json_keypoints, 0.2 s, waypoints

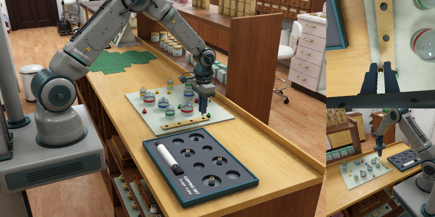R 611 59 67, 0 0 -100, 0 100 0, 10. Base. Camera 34 -975 649, 33 84 -44, 93 -38 -2
{"arm": {"points": [610.7, 58.7, 187.1, 611.2, 43.5, 67.1, 611.3, 73.9, 67.1]}, "base": [0.0, 0.0, 0.000]}

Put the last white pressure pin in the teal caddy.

{"arm": {"points": [584.1, 22.6, 191.4, 584.3, 12.9, 71.4, 584.4, 32.9, 71.5]}}
